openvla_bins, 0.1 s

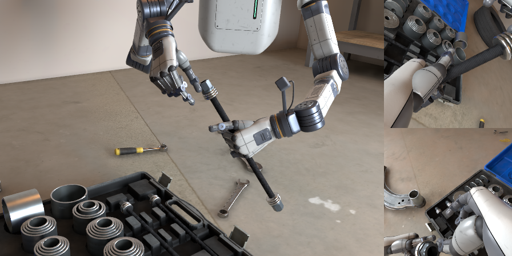R 5 -78 863, 61 74 28, -31 55 -78, 27, tips 12 18 124, 15 76 125, 7 43 75, -10 40 67, -21 39 60. L 69 11 981, -68 -6 73, 61 -59 52, 0, tips 64 -96 79, 23 -42 57, 5 -43 52, -12 -42 51, -29 -45 60. Camera 643, 4 -93 -38

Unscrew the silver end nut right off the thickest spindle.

132 123 132 128 128 128 70 128 128 128 128 128 128 128 128 128 128 128 128 128 128 128 128 128 128 128 128 128 0 128 128 128 128 128 128 128 128 128 128 128 127 128 128 127
